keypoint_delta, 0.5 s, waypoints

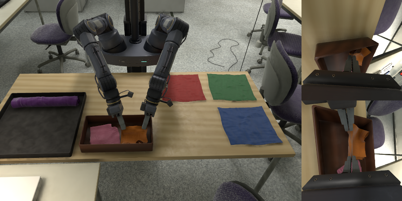R -124 865 765, 31 84 -44, 3 -47 -88, 3. L -21 865 769, -28 84 -46, 3 -47 -88, 2. Base. Camera 927, 1 67 74, 100 -1 0

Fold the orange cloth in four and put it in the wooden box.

R500525516498509529498519535 L500525515498519535499510530 B500500500
